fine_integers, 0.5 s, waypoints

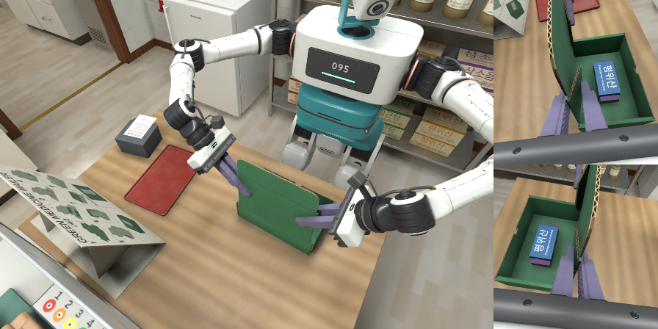R 540 -75 974, 0 71 -71, 100 0 0, 7. L 540 91 975, -1 -70 -71, -100 1 0, 18. Base. Camera 904 176 1620, -52 -36 -77, -53 85 -4
53991,-7473,97434,-17579,-17654,-7266,748,53963,9123,97497,17592,-17661,7167,1815,0,0,0

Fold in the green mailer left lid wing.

53973,-7351,97462,-17567,-17677,-7202,8,53977,9153,97486,17640,-17628,7253,16,-70,0,0
